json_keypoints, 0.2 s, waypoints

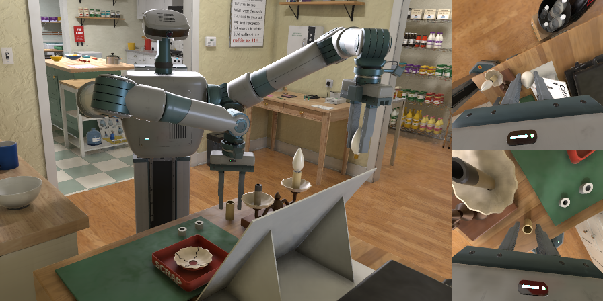R 437 171 948, 0 0 -100, -24 -97 0, 44. L 616 460 1184, 0 0 -100, 98 22 0, 34. Base. Camera 1479 -106 1473, -92 23 -31, 23 97 4
{"right": {"points": [437.4, 171.2, 1068.0, 444.9, 201.8, 947.9, 429.8, 139.9, 948.1]}, "left": {"points": [616.4, 459.7, 1303.8, 642.6, 465.8, 1183.9, 590.3, 454.2, 1183.8]}, "base": [0.0, 0.0, 0.000]}

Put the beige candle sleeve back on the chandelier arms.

{"right": {"points": [437.0, 171.2, 1060.0, 444.9, 201.8, 940.0, 429.8, 139.9, 940.1]}, "left": {"points": [616.9, 460.6, 1304.2, 641.4, 465.6, 1184.2, 591.8, 455.0, 1184.3]}, "base": [0.3, -0.6, 0.000]}
